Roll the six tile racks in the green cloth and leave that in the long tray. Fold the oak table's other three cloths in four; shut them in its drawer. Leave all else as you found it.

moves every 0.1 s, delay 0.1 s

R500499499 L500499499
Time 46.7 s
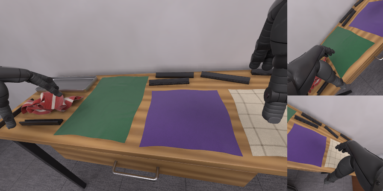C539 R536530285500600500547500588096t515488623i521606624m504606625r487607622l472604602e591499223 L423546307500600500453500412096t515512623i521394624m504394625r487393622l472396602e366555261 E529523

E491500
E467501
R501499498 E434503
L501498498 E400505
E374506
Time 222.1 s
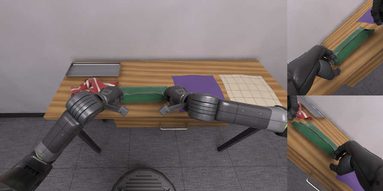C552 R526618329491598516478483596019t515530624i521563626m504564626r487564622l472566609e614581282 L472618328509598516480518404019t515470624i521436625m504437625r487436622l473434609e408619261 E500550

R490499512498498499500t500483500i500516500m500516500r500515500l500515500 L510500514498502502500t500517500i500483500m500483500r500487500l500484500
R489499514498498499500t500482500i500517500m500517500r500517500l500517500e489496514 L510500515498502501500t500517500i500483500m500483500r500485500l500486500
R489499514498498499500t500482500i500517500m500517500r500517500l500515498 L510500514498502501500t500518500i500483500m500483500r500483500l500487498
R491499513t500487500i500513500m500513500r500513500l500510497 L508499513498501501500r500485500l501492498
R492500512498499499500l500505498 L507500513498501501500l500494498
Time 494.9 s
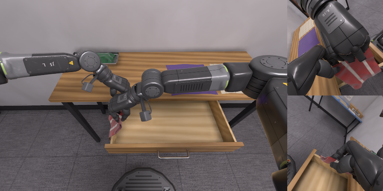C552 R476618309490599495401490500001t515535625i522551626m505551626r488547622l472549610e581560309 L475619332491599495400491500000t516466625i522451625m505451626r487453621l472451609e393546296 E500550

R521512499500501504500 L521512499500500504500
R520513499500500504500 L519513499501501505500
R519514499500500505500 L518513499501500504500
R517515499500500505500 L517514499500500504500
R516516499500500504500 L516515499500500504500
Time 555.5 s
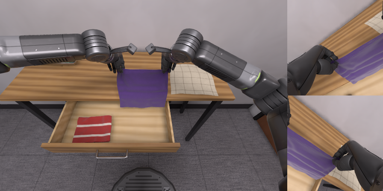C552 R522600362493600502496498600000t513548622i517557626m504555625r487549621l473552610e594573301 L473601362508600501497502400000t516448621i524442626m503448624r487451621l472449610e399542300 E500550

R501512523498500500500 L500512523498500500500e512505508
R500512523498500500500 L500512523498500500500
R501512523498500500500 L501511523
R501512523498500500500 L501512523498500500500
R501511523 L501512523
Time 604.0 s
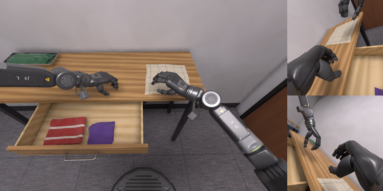C552 R516609349432557545452418531032t515523624i521570625m504570625r487571622l472572609e600616256 L460621351519597515427524436032t515476625i521430625m504430625r488430621l472427609e388532289 E500550

R513494518506507508500 L505498509501492499500e511494508
R515493520506508508500 L507498511501491499500e512494509
R519493524505509509500 L509498512500490499500e516496512
R521494525504510509500 L512498514500489499500e518495513
R521495524502510508500 L513498513500489499500e519496513
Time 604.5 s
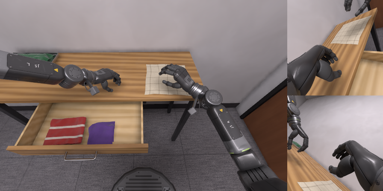C552 R525606360431543559469410529032t515523624i521570625m504570625r487571622l472572609e588623255 L464621357518597518438525425032t515476625i521430625m504430625r488430621l472427609e395529294 E500550

R520496520500509506500 L513498513500490499500e520496513
R520497518498509504500 L514498513499491499500e519497512
R520499515495508501500 L515499513499491499500e520497512
R520500515493509500500 L516499512499491499500e520500512
R519501514491509498500 L518499512499491500500e522499512
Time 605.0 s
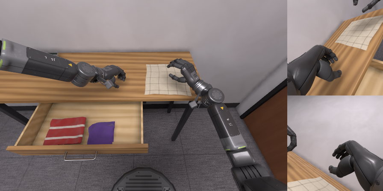C552 R534606370438542566479410538032t515523624i521570625m504570625r487571622l472572609e589622257 L470621364517597519451525416032t515476625i521430625m504430625r488430621l472427609e404528299 E500550

R517503513490509497500 L519499512498491500500e524499512
R515503511491508496500 L518499511498493500500e524498511
R512503508492507497500 L515499508499494500500e520497508
R505501506493505497500 L512499506499495501500e518499507
R507501505493505497500 L512499506499495501500e516500506
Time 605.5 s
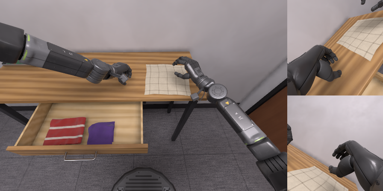C552 R540608375449555566480418553032t515523624i521570625m504570625r487571622l472572609e608606263 L478621369514597518462522410032t515476625i521430625m504430625r488430621l472427609e414527304 E500550

R511503506492506497500 L513499507499495500500e516501506
R515507507491507496500 L515500507498495500500e519502507
R513508507489507495500 L516500508498495501500e522501507
R513508508487508493500 L519499510498494501500e526500507
R514510509485509492500 L521500511497493501500e529501507
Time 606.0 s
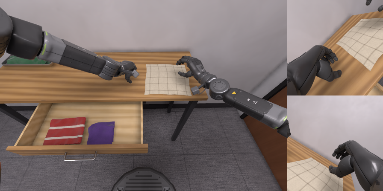C552 R547611379460568562482428567032t515523624i521570625m504570625r487571622l472572609e619579274 L485621373511598516469519407032t515476625i521430625m504430625r488430621l472427609e424527307 E500550

R514511510483510491500 L523500512497493501500e531503507
R513511510483510492500 L523501512497493501500e530507507
R511510509483509492500 L522501512497493501500e526510506
R510511508483509492500 L521501512497493501500e522513505
R508510508483509492500 L520500512497494501500e521515505
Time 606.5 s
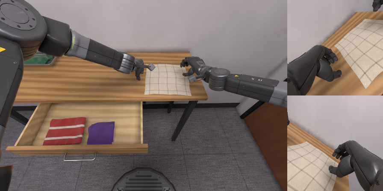C553 R554617383477585547485449585032t515523624i521570625m504570625r487571622l472572609e618563283 L495622379508599512479514403032t515476625i521430625m504430625r488430621l472427609e435529310 E500550

R508510507484508493500 L519501511497494501500e518518506
R507509507485508494500 L518501512497494500500e515522505
R505510506486507495500 L516503512497495500500e515525505
R504511506486507496500e476482520 L515505511496495500500e515527504
R504510506485507497500e477488517 L514506512497495501500e516529503
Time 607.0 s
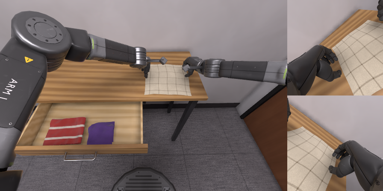C553 R559623386492597525494475597032t515523624i521570625m504570625r487571622l472572609e606546295 L505624385506600506489507401032t515476625i521430625m504430625r488429621l472427609e445541312 E500550

R504512505484508499500e478496516 L513510511496496501500e518533502
R502511505485507500500e480501514 L512510511497496500500e519533501
R500509504487506500500e484505511 L509508509497497500500e518527499
R499506501490504500500 L506507506498498500500e514521498
R499502499
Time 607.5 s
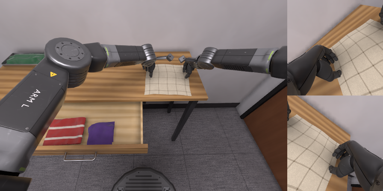C553 R560629388495600502504498600032t515523624i521570625m504570625r487571622l472572609e598546301 L510629390505600500495501400032t515476625i521430625m504430625r488430621l472427609e453554312 E500550

hold
R499499499 L499498499
R499499499
hold
hold
hold
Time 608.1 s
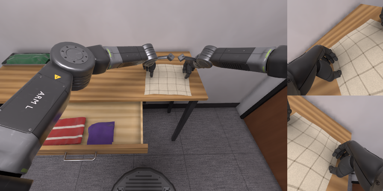C553 R560629388494600501504499600032t515523624i521570625m504570625r487571622l472572609e598546301 L511629390505600500495501400032t515476625i521430625m504430625r488429621l472427609e453555312 E500550

R498498498 L497499498
R497498498
hold
hold
hold
R500502499 L499502499
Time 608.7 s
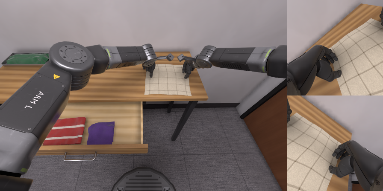C553 R560629388494600501504499600032t515523624i521570625m504570625r487571622l472572609e597546301 L510629390505600501495501400032t515476625i521430625m504430625r488430621l472427609e453554313 E500550

R500506499e500511501 L499506499
R499511499500501499500e500517501 L500511499e502517499
R500513500 L500513500e501521497
R500513499 L499513499e501521498
R499508500 L499508500e503515498
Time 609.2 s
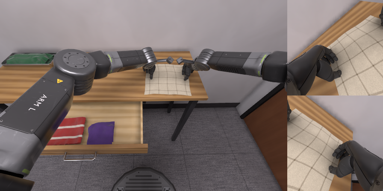C553 R560634388495600501505499600032t515523624i521570625m504570625r487571622l472572609e597551301 L510634391505600500495501400032t515476625i521430625m504430625r488429621l472427609e453561312 E500550

R499504499 L499504499500500499500e502509499
hold
hold
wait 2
R499500499 L500501499
R499502499 L500502499
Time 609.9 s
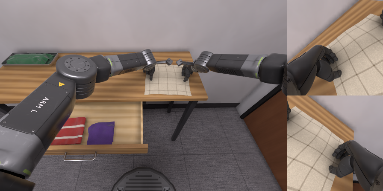C553 R560636388495600501505499600032t515523624i521570625m504570625r487571622l472572609e597552302 L510636391506600500495500400032t515476625i521430625m504430625r488430621l472427609e453563312 E500550

R498503499 L500504498
R498503498 L499504498
L499505498
R499504499 Lt500501500
Rm500501501
